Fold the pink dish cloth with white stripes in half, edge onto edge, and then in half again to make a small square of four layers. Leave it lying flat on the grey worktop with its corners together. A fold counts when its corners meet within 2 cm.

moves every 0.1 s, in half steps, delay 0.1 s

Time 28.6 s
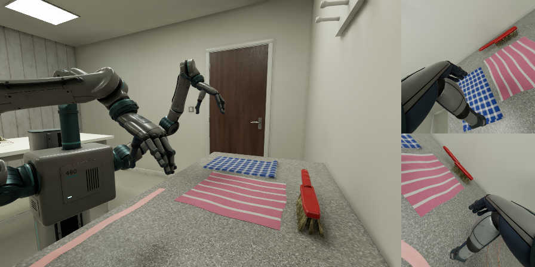C508 R469536368500600500596500472093t515490622i521603619m504605623r487605619l472601598e364504345 L509503463501600500404501528093t515510622i521397619m504395623r487394619l472398598e454524514

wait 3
R500502500e500492497 L500502500e502498507
Re499486494 Le502496510
Re499484492 Le503494513
Re499482492 Le503494513
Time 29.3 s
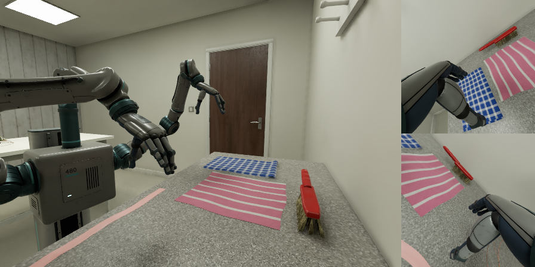C508 R469536368500600500596500472093t515490622i521603619m504605623r487605619l472601598e364502344 L509503463501600500404501528093t515510622i521397619m504395623r487394619l472398598e455523515

Re499478492 Le501494514
Re499476492 Le501492514
Re499472492 Le502490517
Re500470490 Le500490518
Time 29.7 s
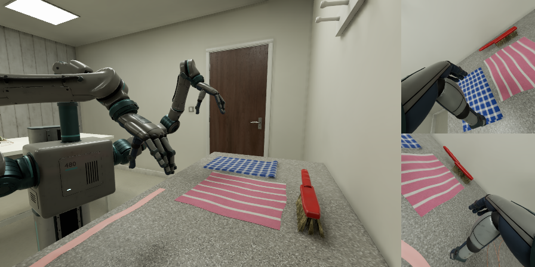C508 R469536368500600500596500472093t515490622i521603619m504605623r487605619l472601598e364497342 L509503463501600500404501528093t515510622i521397619m504395623r487394619l472398598e455521519

Re500468490 Le500488518
Re500468490 Le499488517
Re502468491 Le499488517
Re503470490 L499502502e497488516
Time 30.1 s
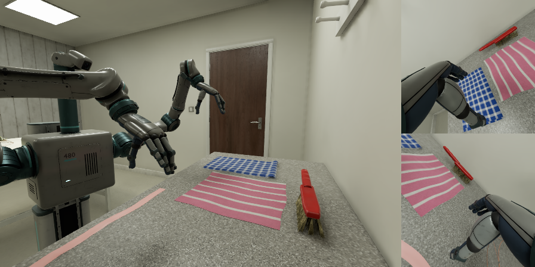C508 R469536367500600500596500473093t515490622i521603619m504605623r487605619l472601598e364490340 L509503463501600500404501528093t515510622i521397619m504395623r487394619l472398598e455518522

Re503468490 Le497488516
Re504466493 L500500500e496486515
R499500502e504468493 Le494484513
Re504470493 Le494486513
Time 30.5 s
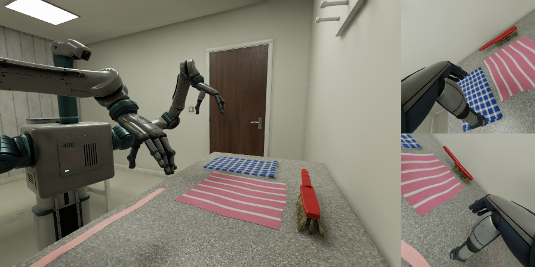C508 R469536367501600500596499472093t515490622i521603619m504605623r487605619l472601598e365483338 L509503463501600500404501528093t515510622i521397619m504395623r487394619l472398598e454515526

Re505468494 Le494486513
Re508468494 Le493486512
Re508470494 L499500502e493484512
Re507474495 Le494486511
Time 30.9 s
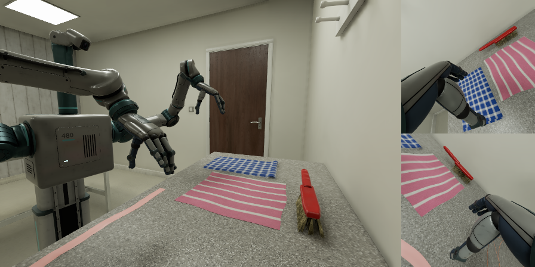C508 R469536368500600500596499472093t515490622i521603619m504605623r487605619l472601598e366476337 L509503463501600500404501528093t515510622i521397619m504395623r487394619l472398598e452512528

Re505480497 L500498500e495490506
Re504484498 Le496492505
R500498500
Re501490498 Le497494503
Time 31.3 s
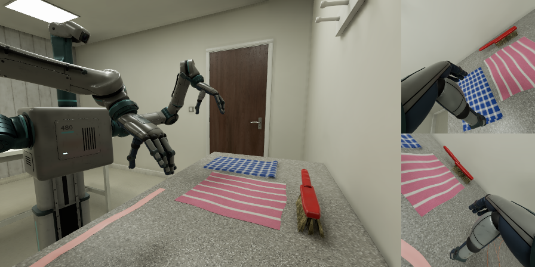C508 R469536368500600500596500472093t515490622i521603619m504605623r487605619l472601598e367472336 L509503463501600500404501528093t515510622i521397619m504395623r487394619l472398598e452510529

L500498500
hold
hold
hold
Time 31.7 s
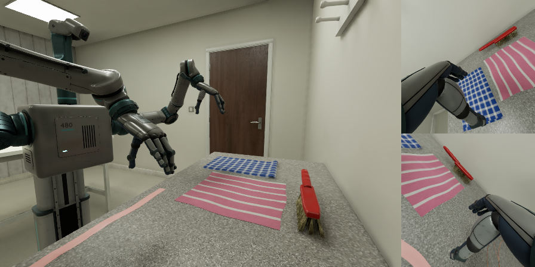C508 R469536368500600500596499472093t515490622i521603619m504605623r487605619l472601598e367472336 L509503463501600500404501528093t515510622i521397619m504395623r487394619l472398598e451510530

R513502503500506500500t500503500i500497501m500496500r500497500l500498501 L509508492500506500500t500497500i500503501m500503500r500503500l500502501
R527506505500512500500t500512500i500489503m500488500r500488500l500492504 L522520482500510500500t500488500i500511503m500512500r500512500l500508504
R549512510500512500500m500488500 L540538471500510500500m500512500r500512500
R565516512500508500500t500511500i500490502m500488500r500490500 L552554460500510500500t500489500i500510502m500512500r500511500l500506503
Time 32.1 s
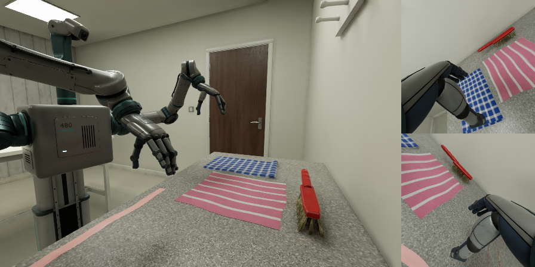C508 R473537368500600500594500467084t515498622i521597621m504597623r488597620l472597601e374471339 L512506461501600500405501532084t515502622i521403621m504403623r488402620l472403601e452509529

R569520513500508500500t500512500i500492501m500488500r500489500l501494502 L555564455500508500500t500488500i500508502m500512500r500511500l500506502
R565520512500508500500t500511500i500483501m500488500r500489500l501494502 L553566455500508500500t500489500i500517501m500512500r500511500l500507503
R562518513500508500500t500508500m500488500r500490500 L547568459500508500500t500492500m500512500r500511500l501507503
R559520513500508500500t500506500i500494500m500495500r500490500l500497502 L546570460498506499500t500494500m500505500r500510500l501506502
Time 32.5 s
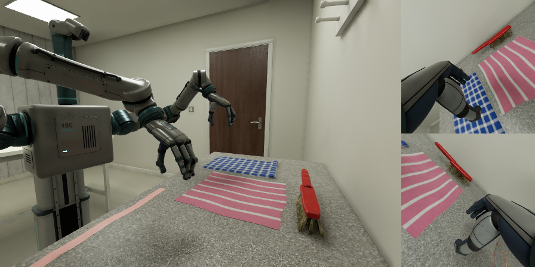C508 R487541371499600500592501462056t515511622i521581623m504582623r488584620l472589604e387475346 L523519451500600501408500539056t515489622i521419623m504418623r488416620l472412604e456507525

R558522512501506498500t500505500i500497500m500495500r500495500l500497502 L546574463498506499500t500495500i500501500m500505500r500505500l500510502
R556524510500506497500t500505500r500496500l500495502 L545576465498506499500t500495500i500501500m500503500r500503500l500504501
R554528511498506499500t500499500i500497500l500490502 L542578465498506499500t500501500i500504500l500505501
R551532511498506499500t501515496i499488498m500493498l500492502 L541580466498506499500t501486496i499512498m500507498
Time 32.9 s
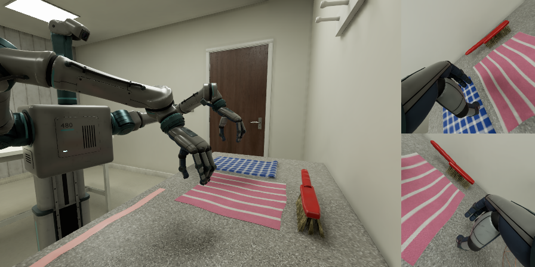C508 R500546374500600500590501457043t515517622i521576623m504576623r488577620l472584606e399481354 L533535443500600501410500543043t515483622i521424623m504424623r488423620l472420607e460506521

R546536510500506500500t500502500i500499500m500499500l500497501 L538582469t500498500i500500499m500501500
R543540507t500499500i500501500l500498500 L534580471500504500500t500492499i500502500m500502500
R535538505500502497500t499496501i500506501m500503501l500499500 L526570478t499504501i500494501m500497501
R523532504500502497500 L517552486
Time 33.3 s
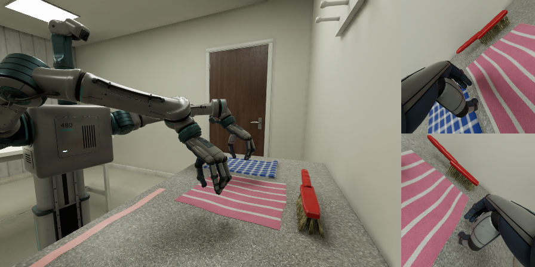C508 R510554376499600500589501454038t515520622i521573623m504574623r488576620l472578607e407489360 L541552437499600501411499546033t515476621i521429623m504427623r488424620l473422607e464506515

R510516503 L506528492498500499500
R502504501
hold
L500500500
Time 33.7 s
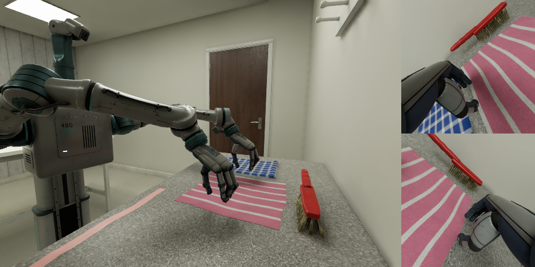C508 R512557376500600500588500453040t515520622i521575623m504575623r488576620l472577607e408491361 L543557435500600500411500546039t515480622i521425623m504425623r488424620l473422607e465506514

R500504500 L503504500
R504524501 L506524499
R509548502 L508544496
R510554500 L508550496500502500500
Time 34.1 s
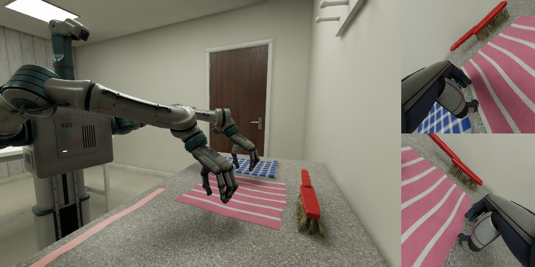C508 R512560376500600500588500453040t515520622i521575623m504575623r488576620l472577607e409494361 L543560435500600500411500546039t515480622i521425623m504425623r488424620l473422607e466507513

R508544499 L507544498
R503528500 L503528500
R499514502 L498514499
R499512502 L497512500
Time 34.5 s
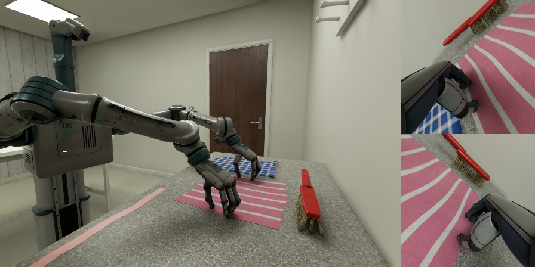C508 R514568376500600500588500453039t515521622i521575623m504575623r488576620l472577607e411497362 L545567435500600500412500547039t515480622i521425623m504425623r488424620l473422607e467507512

hold
Rt500498501 L503512500
Lt501501501
Rt501498501
hold
